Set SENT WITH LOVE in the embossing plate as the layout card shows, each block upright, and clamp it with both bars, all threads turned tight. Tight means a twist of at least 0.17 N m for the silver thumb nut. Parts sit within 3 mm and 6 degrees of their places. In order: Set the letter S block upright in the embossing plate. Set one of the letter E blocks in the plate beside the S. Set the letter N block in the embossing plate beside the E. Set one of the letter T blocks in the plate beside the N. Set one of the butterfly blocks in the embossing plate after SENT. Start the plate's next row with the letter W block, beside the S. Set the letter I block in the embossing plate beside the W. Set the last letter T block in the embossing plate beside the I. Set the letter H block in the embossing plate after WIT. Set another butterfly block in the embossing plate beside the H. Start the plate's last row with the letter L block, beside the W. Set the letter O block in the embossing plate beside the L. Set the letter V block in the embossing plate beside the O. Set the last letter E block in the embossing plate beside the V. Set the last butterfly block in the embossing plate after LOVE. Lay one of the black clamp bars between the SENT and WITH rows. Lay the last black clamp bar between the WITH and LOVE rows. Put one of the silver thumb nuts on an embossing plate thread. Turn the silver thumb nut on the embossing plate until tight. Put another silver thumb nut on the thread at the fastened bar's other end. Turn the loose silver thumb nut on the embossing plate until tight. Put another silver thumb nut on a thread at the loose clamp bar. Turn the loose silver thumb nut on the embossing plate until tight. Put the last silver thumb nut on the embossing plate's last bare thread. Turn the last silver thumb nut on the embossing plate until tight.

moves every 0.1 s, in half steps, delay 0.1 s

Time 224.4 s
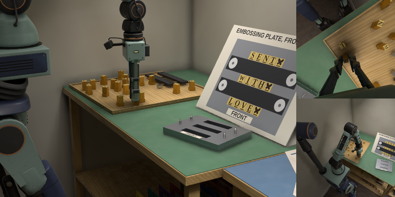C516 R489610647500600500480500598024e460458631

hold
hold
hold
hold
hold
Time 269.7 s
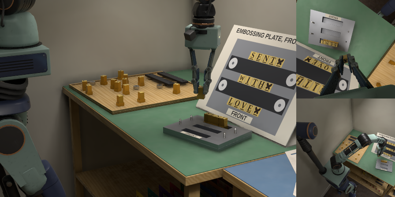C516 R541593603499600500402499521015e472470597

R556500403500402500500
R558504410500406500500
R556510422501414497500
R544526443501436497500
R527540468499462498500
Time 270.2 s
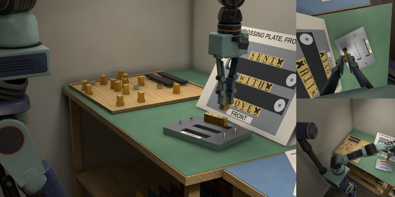C516 R556595578499600501419500441015e476486579

R513544487499482498500
R506538498499494498500
R501524502
R499512503
hold
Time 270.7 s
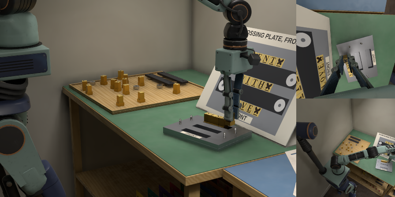C516 R558604576500600500427500431015e479496577

R500500500
hold
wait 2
R495504504
R492508507499500498500
R493510504
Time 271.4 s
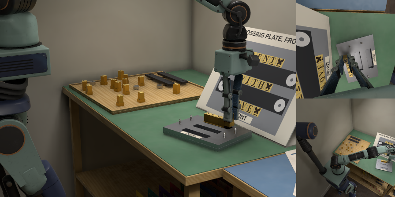C516 R558605576500600500427500431015e479496577

R496510501
R498512501
R500514500
R500512500
R502510499
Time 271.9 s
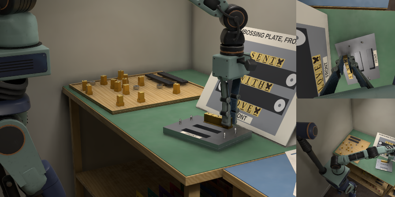C516 R557609577500600500427500431015e479497576

hold
R500502500
hold
hold
R500502500500500500510
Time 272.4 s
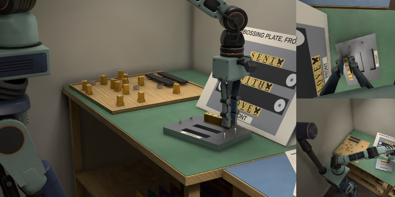C516 R557609577501600500427501431015e480497576

R500502500500500500509
hold
hold
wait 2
R500488500
R500474500
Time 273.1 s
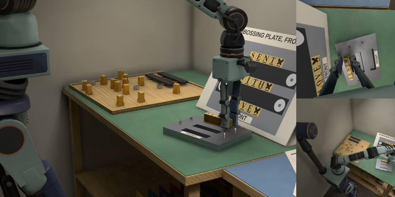C516 R557610577501600500427501431025e480497576

R494454506500506500500
R484442516500514500508
R459452539500536500500
R434474560501558502500
R418490576499572503500e471424538
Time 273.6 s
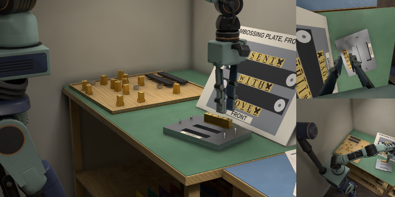C516 R553599581501600500418501442032e475486578

R412496583499578503500e470428548
R409500586501580502500e470432561
R410500583501582502500
R408498584501582502500
R409498586501582502500
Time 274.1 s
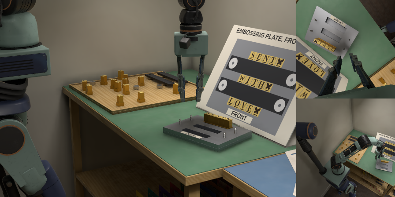C516 R529597603501600500401501510033e467466593

R411498585501580502500
R413500585501580502500
R410500583501582502500
R409500586499582503500
R409500588499582503500
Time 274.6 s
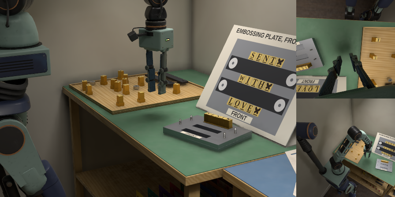C516 R505597626501600500435501576033e457454614

R413500585500580500500
R410500583500582500500
R410498583501582502500
R411500585501580502500
R413500585500580500500
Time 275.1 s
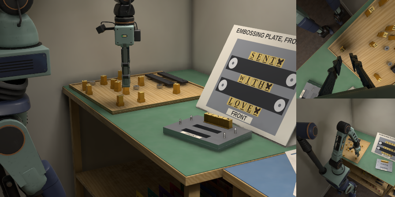C516 R480597649501600500507500600033e444448635

R409500588500582500500
R413500585500580500500
R416504581501576502500
R419508578503572501500
R438514559502556499500
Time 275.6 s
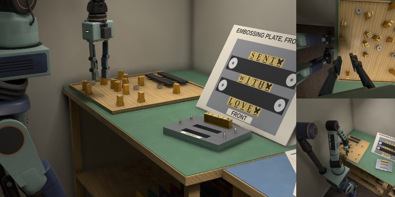C516 R455598672500600499573500568033e425448653

R457520540500540500500
R480516522501520502500
R494508508
hold
R500500500502500499500
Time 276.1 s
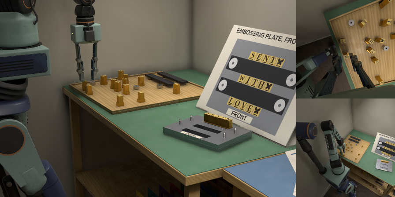C516 R445601682500600500591500542033e419451661

hold
R500500500500500500500
hold
hold
hold
R499510498
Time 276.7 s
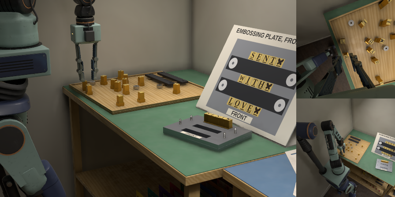C516 R445601682500600500591500542033e419450661

R499522498
R500532500
R500536500
R500528500
R500518500
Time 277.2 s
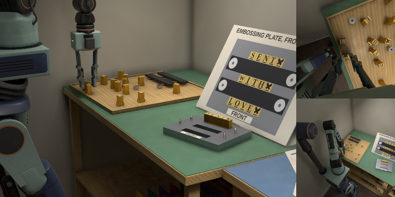C516 R445609682500600500591500542033e423454665

R500510500
hold
hold
R500498500500502500468
hold
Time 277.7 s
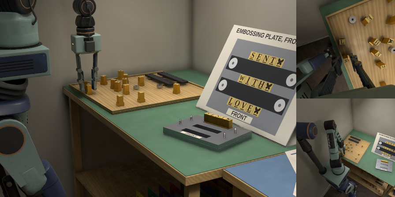C516 R445610682500600500591500542033e426456666

R500500500500500500500
hold
hold
hold
hold
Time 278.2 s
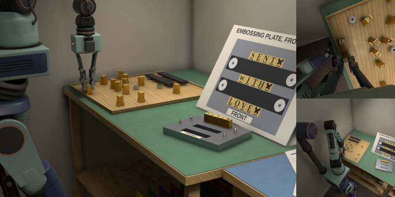C516 R445610682500600500591500541015e426456666

hold
R500488500
R500472500
R500446500
R504428494500494500500
R521434476500476500500
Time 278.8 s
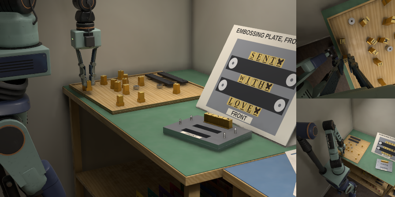C516 R445604682500600500591500541015e421452662

R541458452498454501500
R563480430498430501500
R577494415500416500500
R584500406500408500500
R586500405500406500500
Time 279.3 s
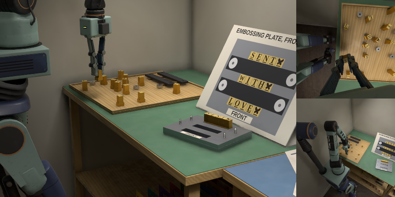C516 R458594668500600500561500579015e426445647

R584500406500408500500
R582500407500408500500
R584500406500406500500
R584500404499406498500
R584500406499406498500
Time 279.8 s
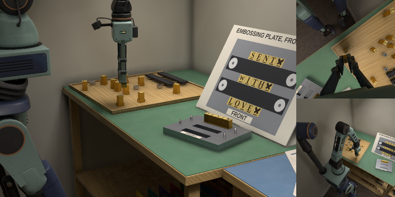C516 R482594642499600501477499597015e443446628

R584500406499406498500
R584500406500408500500
R586500405502406499500
R583500408501408497500
R583500408501408497500
